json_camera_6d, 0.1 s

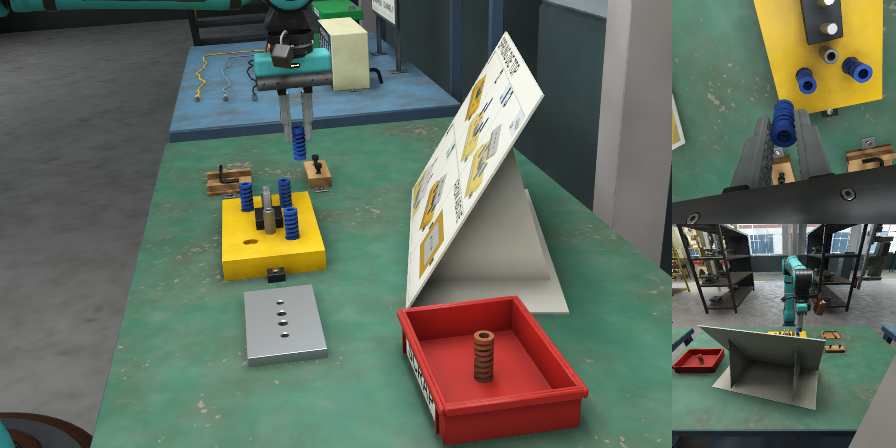R -58 -140 1185, 6 92 39, -99 11 -10, 19. Camera 465, -6 -92 -38
{"arm": {"position": [-0.058, -0.140, 1.185], "rotation": [0.139, 0.376, -0.916, -0.988, 0.109, -0.105], "gripper": 0.019}}

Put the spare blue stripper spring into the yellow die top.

{"arm": {"position": [-0.088, -0.114, 1.126], "rotation": [0.137, 0.370, -0.919, -0.989, 0.106, -0.105], "gripper": 0.000}}
